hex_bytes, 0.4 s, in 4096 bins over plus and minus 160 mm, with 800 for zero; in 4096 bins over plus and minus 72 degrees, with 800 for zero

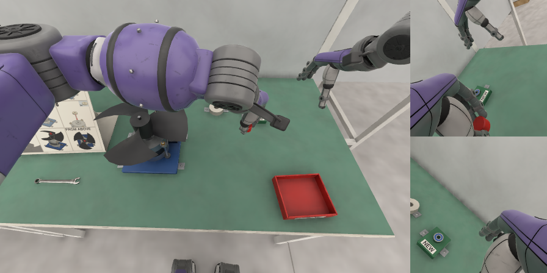R 301 327 391, 0 100 0, -15 0 99, 96, tips 15 -12 123, 21 106 124, 4 106 125, -13 107 122. L 107 345 275, -1 100 0, -57 0 -82, 16, tips 15 -31 124, 24 -62 125, 6 -62 125, -10 -43 56. Base. Head 4 55. Camera 536, 0 82 57, 100 0 0

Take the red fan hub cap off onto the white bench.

8008008008008008000008008008008008008008008008008008008008A97AEC7A8087FD7B4FDB800800800800800800800800800800800800800800800800800
